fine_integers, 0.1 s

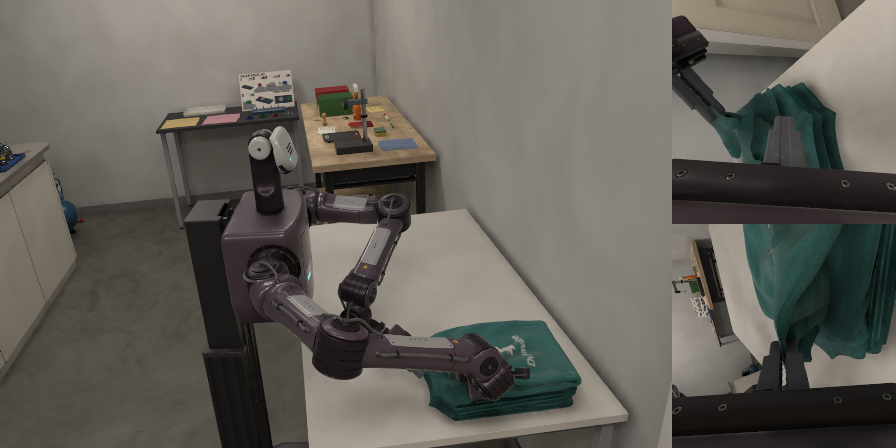R 514 -208 154, -13 85 -50, 8 -50 -86, 4. L 409 -172 108, 74 -38 -56, -50 26 -83, 0. Base. Camera 327 -1321 1048, -8 91 -41, 100 5 -7
51414,-20792,15407,-20952,-1560,888,366,40861,-17153,10845,-12528,20586,-10966,0,0,0,0

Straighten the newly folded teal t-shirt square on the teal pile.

51224,-20922,14915,-21023,-1575,869,0,40872,-17153,10839,-12528,20587,-10966,0,7,-3,2
